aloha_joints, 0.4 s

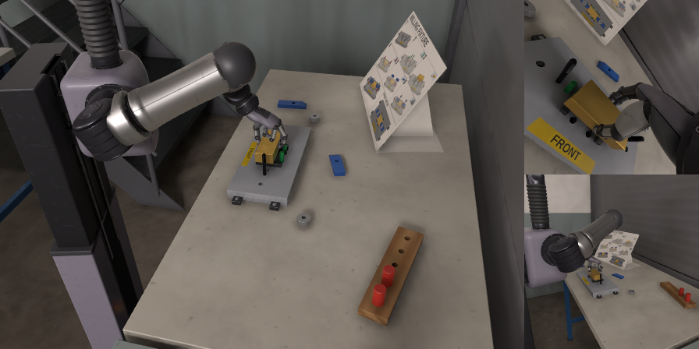R joints 114 -7 62 107 -105 -77 132, 398 130 959, -1 0 -100, 96 -27 -1, 44, tips 12 11 105, 20 67 105, 5 67 105, -8 36 47. Torso joints 824. Base. Camera 386 -980 1700, -1 79 -61, 100 -2 -4
[1.992, -0.117, 1.079, 1.875, -1.839, -1.343, 2.307, 0.54, 0.012, 0.011, 0.105, 0.020, 0.067, 0.105, 0.005, 0.067, 0.105, -0.008, 0.036, 0.047, 0.824, 0.000, 0.000, 0.000]

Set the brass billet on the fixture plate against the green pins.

[1.989, -0.122, 1.077, 1.860, -1.839, -1.343, 2.303, 0.36, 0.015, 0.047, 0.094, 0.018, 0.048, 0.101, 0.004, 0.049, 0.099, -0.008, 0.036, 0.047, 0.824, 0.000, 0.000, 0.000]
